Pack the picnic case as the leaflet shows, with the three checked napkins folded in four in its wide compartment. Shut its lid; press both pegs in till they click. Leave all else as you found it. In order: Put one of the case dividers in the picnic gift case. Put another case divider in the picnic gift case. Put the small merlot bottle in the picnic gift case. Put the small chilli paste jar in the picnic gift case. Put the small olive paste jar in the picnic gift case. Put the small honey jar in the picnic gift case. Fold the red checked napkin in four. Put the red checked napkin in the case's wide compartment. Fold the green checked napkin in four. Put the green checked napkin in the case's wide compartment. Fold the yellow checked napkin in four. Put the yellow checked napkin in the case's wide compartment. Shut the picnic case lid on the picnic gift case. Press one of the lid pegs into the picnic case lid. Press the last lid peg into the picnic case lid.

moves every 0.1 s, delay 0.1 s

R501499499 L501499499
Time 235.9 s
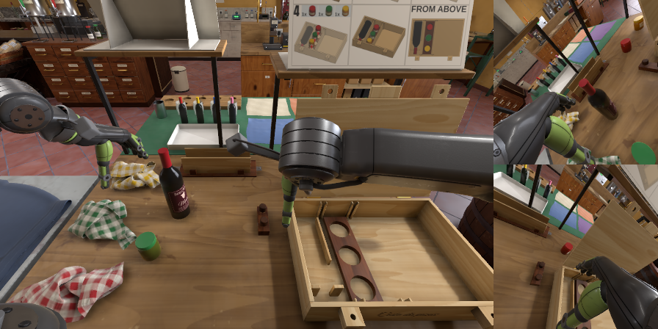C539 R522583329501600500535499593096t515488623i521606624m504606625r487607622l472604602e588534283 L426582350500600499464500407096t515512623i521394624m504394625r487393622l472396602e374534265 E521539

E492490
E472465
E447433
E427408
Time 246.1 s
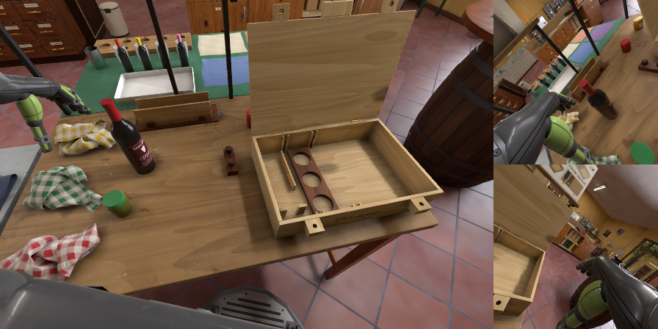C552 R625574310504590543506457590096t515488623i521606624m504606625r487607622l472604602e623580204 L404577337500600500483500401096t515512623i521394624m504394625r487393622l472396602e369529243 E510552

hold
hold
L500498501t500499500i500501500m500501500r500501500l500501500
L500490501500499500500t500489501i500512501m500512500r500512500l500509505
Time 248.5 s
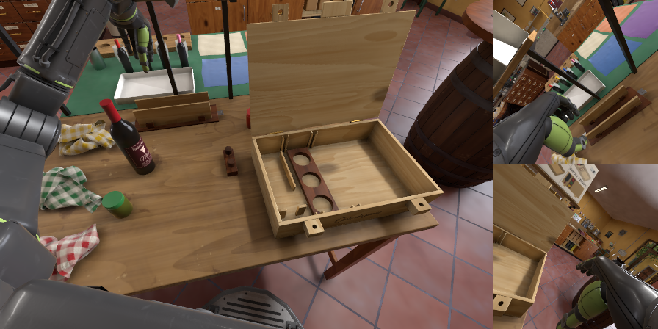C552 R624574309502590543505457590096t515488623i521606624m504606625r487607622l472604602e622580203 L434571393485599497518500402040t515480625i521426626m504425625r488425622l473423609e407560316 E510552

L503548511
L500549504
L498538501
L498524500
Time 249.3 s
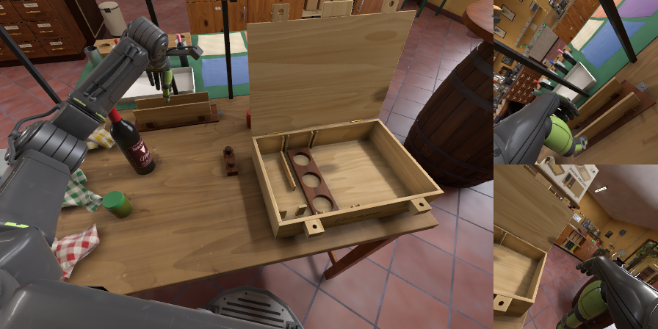C552 R624574309502590543505457590096t515488623i521606624m504606625r487607622l472604602e622581203 L436598400483598496520500402040t515480625i521426626m504425625r488425622l473423609e410572315 E510552

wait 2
L499498499
L498497498
hold
L499499499
hold
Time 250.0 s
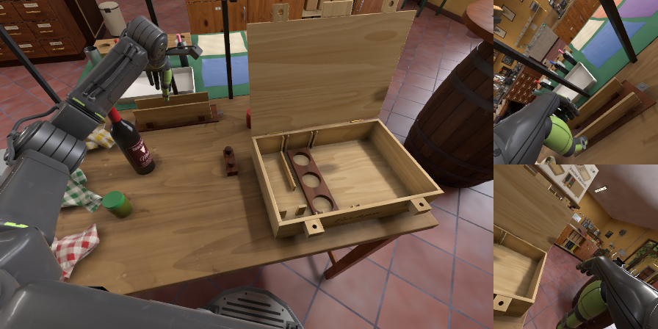C552 R624574309502590543505457590096t515488623i521606624m504606625r487607622l472604602e622580203 L436598399483598496520500402040t515480625i521426626m504425625r488425622l473423609e410572314 E510552

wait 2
Le495491500
Le490482500
Le490477501
L499498499e492477501
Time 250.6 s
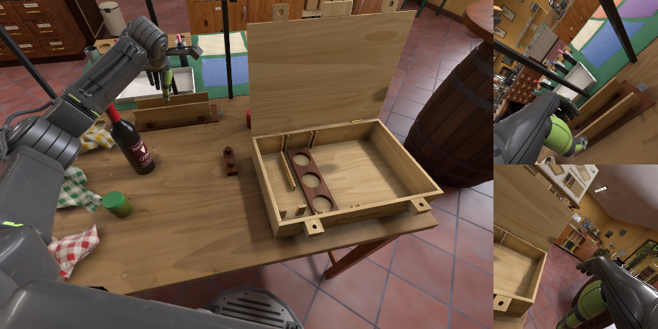C552 R624574309502590543505457590096t515488623i521606624m504606625r487607622l472604602e622581203 L436598399483598496520500402040t515480625i521426626m504425625r488425622l473423609e407568314 E510552

L499498500e493480499
Le495480500
L500499499e495479499
Le496479499
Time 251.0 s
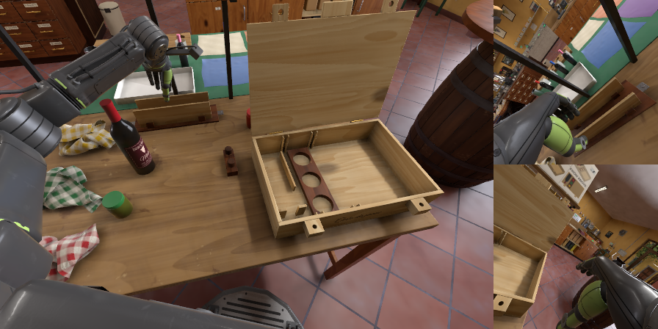C552 R624574309502590543505457590096t515488623i521606624m504606625r487607622l472604602e622580203 L436598400483598496520500402040t515480625i521426626m504425625r488425622l473423609e405559314 E510552

Le497478500
Re501500501 Le499477500
Le500479499
L500498500501500500500e502478500
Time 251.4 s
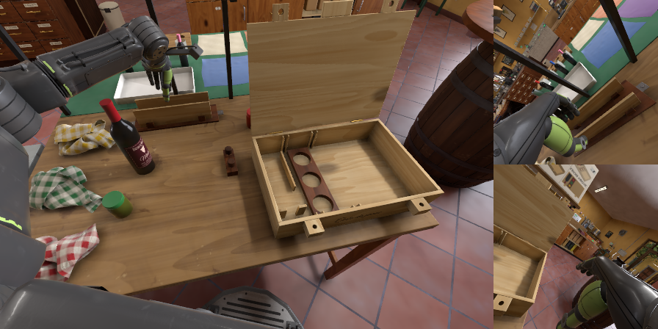C552 R624574309502590543505457590096t515488623i521606624m504606625r487607622l472604602e623580203 L436598399483598496520500402040t515480625i521426626m504425625r488425622l473423609e403549314 E510552

Le503479500
Le504480500
Le506478500
Le508476500
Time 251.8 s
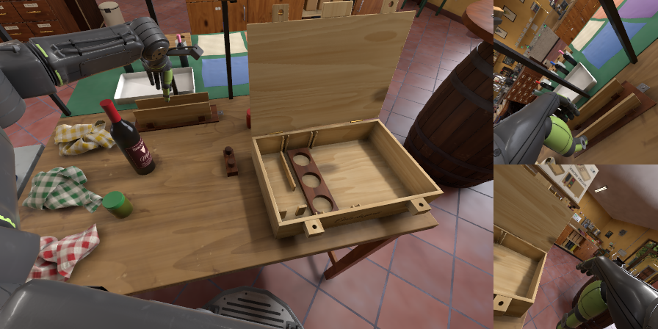C552 R624574309502590542505457590096t515488623i521606624m504606625r487607622l472604602e622580203 L436598400483598497520500402040t515480625i521426626m504425625r488425622l473423609e405540314 E510552

L500498499e509478500
Le507485500
hold
hold
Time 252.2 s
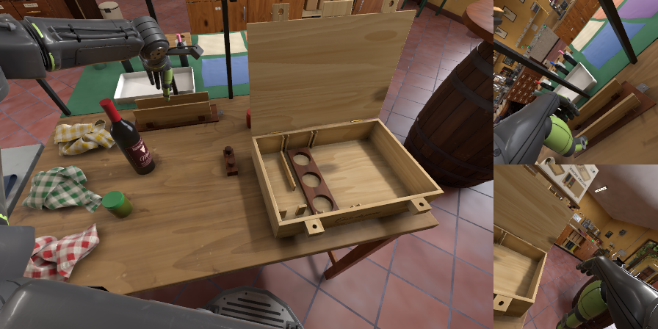C552 R624574309502590543505457590096t515488623i521606624m504606625r487607622l472604602e622580203 L436598400483598497520500402040t515480625i521426626m504425625r488425622l473423609e408531314 E510552

Lt500498500i500502500m500501500r500501500
L499504500t500494500i500506500m500504500r500505500l500504500
L498509500r500505500
L498517501t500495500i500505500m500504500r500505500e499514503
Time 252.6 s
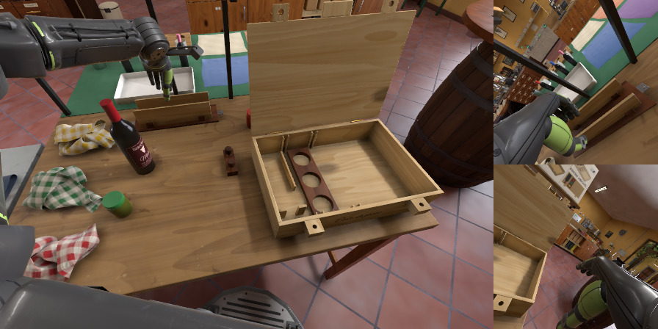C552 R624574309502590543505457590096t515488623i521606624m504606625r487607622l472604602e622580203 L436599400483598497520500402036t515478625i521428626m504427625r488426622l473424609e408531314 E510552

L498522501t500499500i500501500m500500501r500504500l500504500e500516504
L498525500t500494499i500504499m500501500e501515504
L499523500t500499500i500501500m500503500r500501500
L500518499
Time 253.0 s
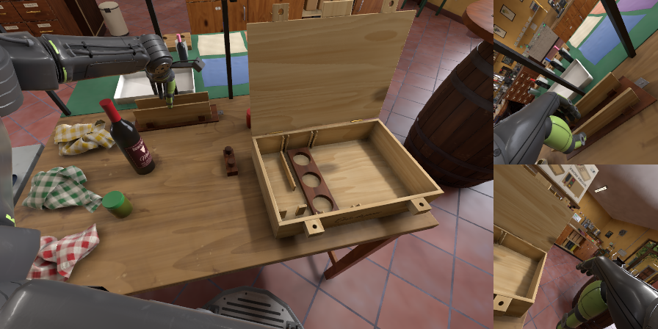C552 R624574309502590543505457590096t515488623i521606624m504606625r487607622l472604602e623580203 L435608400482598496520500402028t515474624i521433625m504429626r488432622l473429609e408537316 E510552

L499510499i500498500
L499504499i500499500
Lt500501500
hold
